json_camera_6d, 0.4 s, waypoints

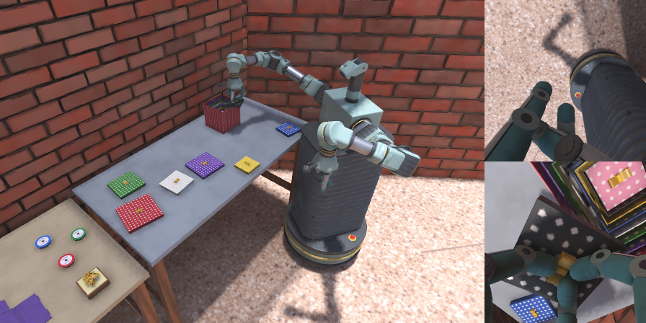R -41 -358 1851, 2 77 63, 27 -61 74, 11, tips 0 -16 132, 9 8 131, -9 8 131. L 307 85 1219, 1 77 64, -87 -31 38, 32, tips 0 -34 130, 16 -14 157, -15 -7 155. Base. Camera 1936, -1 -77 -64
{"right": {"position": [-0.041, -0.358, 1.851], "rotation": [-0.964, -0.155, 0.216, 0.265, -0.615, 0.743], "gripper": 0.011, "thumb": [0.000, -0.016, 0.132], "index": [0.009, 0.008, 0.131], "middle": [-0.009, 0.008, 0.131]}, "left": {"position": [0.307, 0.085, 1.219], "rotation": [-0.487, 0.564, -0.667, -0.873, -0.307, 0.378], "gripper": 0.032, "thumb": [0.000, -0.034, 0.130], "index": [0.016, -0.014, 0.157], "middle": [-0.015, -0.007, 0.155]}, "base": [0.000, 0.000, 0.000]}

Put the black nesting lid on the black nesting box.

{"right": {"position": [-0.118, -0.392, 1.897], "rotation": [-0.778, -0.393, 0.490, 0.628, -0.502, 0.594], "gripper": 0.001, "thumb": [0.000, -0.011, 0.129], "index": [0.006, 0.003, 0.127], "middle": [-0.006, 0.003, 0.127]}, "left": {"position": [0.307, 0.085, 1.219], "rotation": [-0.487, 0.561, -0.669, -0.873, -0.308, 0.377], "gripper": 0.032, "thumb": [0.000, -0.033, 0.130], "index": [0.016, -0.014, 0.157], "middle": [-0.015, -0.008, 0.155]}, "base": [0.000, 0.000, 0.000]}
